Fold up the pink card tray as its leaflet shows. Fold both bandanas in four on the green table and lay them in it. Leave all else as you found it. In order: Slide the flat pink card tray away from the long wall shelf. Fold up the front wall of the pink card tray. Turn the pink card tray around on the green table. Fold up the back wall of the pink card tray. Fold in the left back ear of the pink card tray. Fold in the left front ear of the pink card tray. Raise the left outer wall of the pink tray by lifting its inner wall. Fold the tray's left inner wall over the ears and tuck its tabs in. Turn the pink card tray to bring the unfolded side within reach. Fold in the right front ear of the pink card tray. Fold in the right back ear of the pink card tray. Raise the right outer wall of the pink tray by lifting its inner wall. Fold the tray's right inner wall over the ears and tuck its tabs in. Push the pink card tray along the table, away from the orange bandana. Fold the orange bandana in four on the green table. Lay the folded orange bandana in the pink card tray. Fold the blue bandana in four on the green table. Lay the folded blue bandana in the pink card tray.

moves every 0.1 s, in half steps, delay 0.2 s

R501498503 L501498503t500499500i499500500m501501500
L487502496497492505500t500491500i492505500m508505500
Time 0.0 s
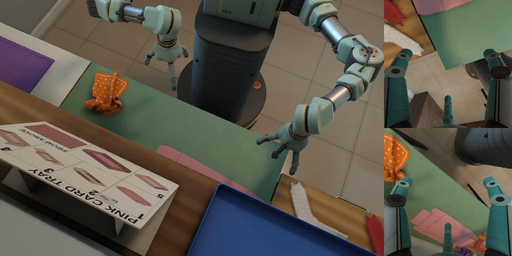C567 R482745413500600500596500471142t500418647i571541647m429541647e427707452 L578755341500600500404500529142t500582647i571459647m429459647e629701390

L467508486496482512500t500488500i490506500m510506500
L449516477494472517500t500489500i490506500m510506500
L442518473492468521500t500492500i491505500m509505500
L441518475492466521500t500494500i490506500m510505500
L441518475491466522500t500495500i490506500m510505500
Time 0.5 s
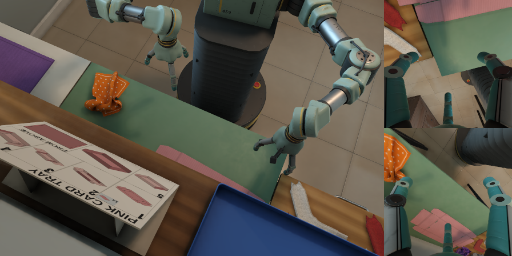C567 R482745413500600500596500471142t500418647i571541647m429541647e427707452 L572757337493600497402493517123t500570647i560465647m440465647e627704388

L441518475491466522500t500495500i491505500m510505500
L441518475490468520500t500493500i490506500m510506500
L442518473490468520500t500492500i490506500m510506500
L442518473492468521500t500492500i490506500m510506500
L442518473491466522500t500492500i490506500m510506500
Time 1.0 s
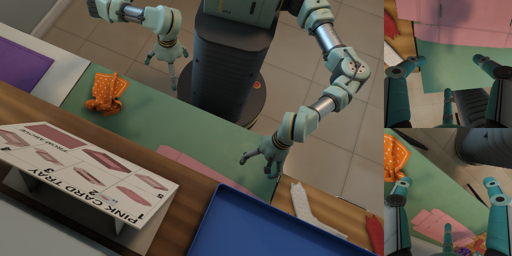C567 R482745413500600500596500471142t500418647i571541647m429541647e427707452 L557762330479597487403478492095t500560647i546473647m454473647e622712386

L441518475491466522500t500492500i490506500m510506500
L441518475492466521500t500491500i495502500m504503500
L441518475492468521500t500490500i495503500m505503500
L439518474492468521500t500488500
L441518475489466521500t500499499i497502499m503502499
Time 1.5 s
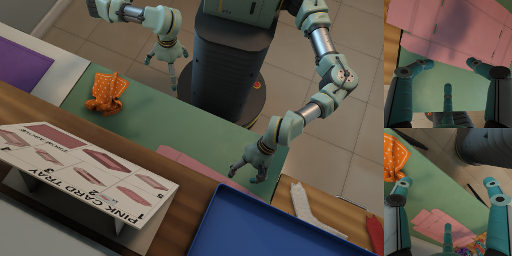C567 R482745413500600500596500471142t500418647i571541647m429541647e427707452 L544766323469591474413462469068t500548647i534480647m466480647e617720384

L441518475489466521500t500492498i488507496m512507496
L441518475489466521500t500496500i499500500m501500500
L439520474492468521500t500490499i491505498m509505498
L439518474492468521500t500483496i484509494m516509494
L441518475492466521500t500500501i504498501m496498501
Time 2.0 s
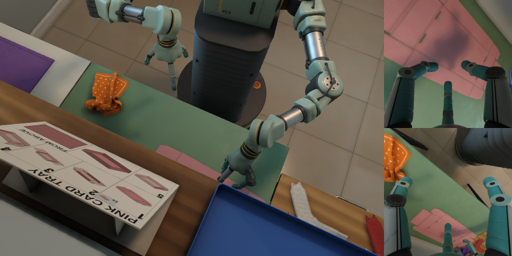C567 R482745413500600500596500471142t500418647i571541647m429541647e427707452 L530771316464583458431446452050t500537646i527484645m473484645e608728383

L441518475491466522500t500505501
L439518474491466522500
L441518475492468521500
L454514481492474516500
hold
